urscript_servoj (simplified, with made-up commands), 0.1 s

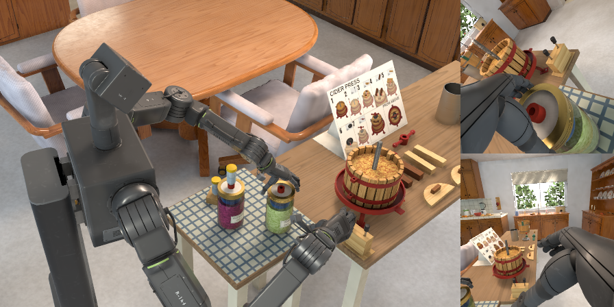R joints 14 44 13 114 -101 63 -153, 523 -277 435, 24 75 -62, 96 -7 29, 81, tips 13 -10 103, 18 89 104, 3 90 105, -11 90 102, -24 88 86. L joints 70 31 -96 80 44 -46 56, 610 108 168, -1 0 -100, -97 23 1, 81, tips 13 20 99, 18 -99 99, 3 -99 100, -11 -99 97, -23 -92 83. Torso joints 844. Base. Camera -104 -1075 1441, 32 71 -63, 92 -40 1
right: servoj([0.2380, 0.7609, 0.2254, 1.9819, -1.7595, 1.0949, -2.6626])
right: rq_move(0)
right: set_thumb([0.013, -0.010, 0.103])
right: set_index([0.018, 0.089, 0.104])
right: set_middle([0.003, 0.090, 0.105])
right: set_ring([-0.011, 0.090, 0.102])
right: set_little([-0.024, 0.088, 0.086])
left: servoj([1.2188, 0.5422, -1.6688, 1.4029, 0.7644, -0.8106, 0.9811])
left: rq_move(0)
left: set_thumb([0.013, 0.020, 0.099])
left: set_index([0.018, -0.099, 0.099])
left: set_middle([0.003, -0.099, 0.100])
left: set_ring([-0.011, -0.099, 0.097])
left: set_little([-0.023, -0.092, 0.083])
set_torso([0.844])
set_base([0.000, 0.000, 0.0000])

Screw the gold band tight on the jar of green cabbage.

right: servoj([0.2397, 0.7616, 0.2253, 1.9813, -1.7590, 1.0957, -2.6619])
left: servoj([1.1734, 0.4401, -1.6026, 1.3810, 0.5796, -1.1677, 1.4646])
left: set_index([0.018, -0.099, 0.098])
left: set_ring([-0.011, -0.098, 0.098])
left: set_little([-0.023, -0.094, 0.080])
